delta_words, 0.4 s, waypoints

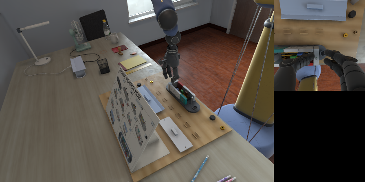R 128 603 796, -4 100 5, -36 -6 93, 29, tips 0 -27 177, 15 25 178, -15 25 178. Camera 707, -9 65 76, 99 13 0

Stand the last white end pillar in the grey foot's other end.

R left 158 up 9 away 31 cw 21 tipright 1 open 1t500500500i500501500m500500500
